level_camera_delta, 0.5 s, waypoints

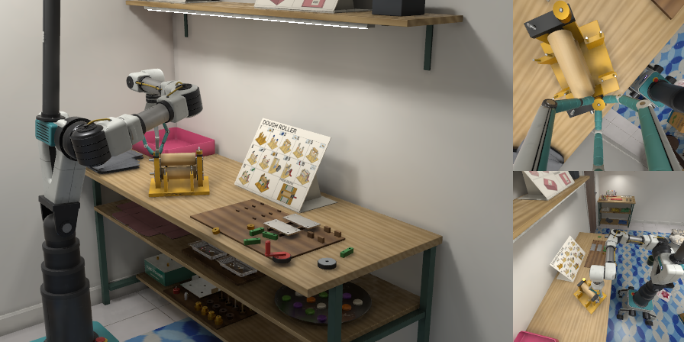R -404 696 2520, 0 100 0, -71 0 -71, 19, tips 0 -16 199, 14 8 200, -14 8 199. Base. Camera 1663, 0 29 96, 100 1 0

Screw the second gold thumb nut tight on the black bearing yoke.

R500499500500645500485t500515495i480489492m518489493 B500500500
